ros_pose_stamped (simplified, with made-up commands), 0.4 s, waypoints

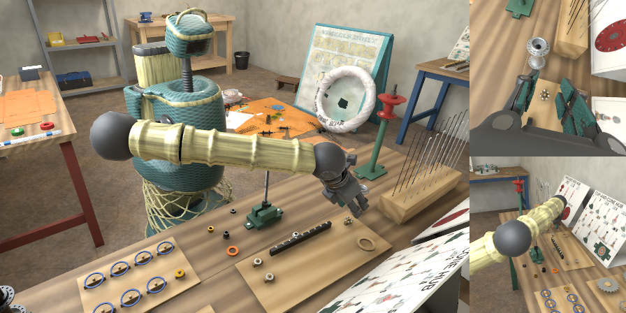R 836 0 83, 14 59 -79, 97 -22 0, 42. Base. Camera 1081 -671 622, -63 58 -52, 67 74 0
pose: {position: {x: 0.8359, y: -0.0003, z: 0.0828}, orientation: {x: -0.741, y: -0.590, z: -0.252, w: 0.199}}
gripper: {position: 0.0420}
base: {forward: 0.0000, left: 0.0000, turn_left: 0.000}

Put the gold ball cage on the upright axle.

pose: {position: {x: 0.8404, y: 0.0000, z: 0.0403}, orientation: {x: -0.741, y: -0.590, z: -0.252, w: 0.199}}
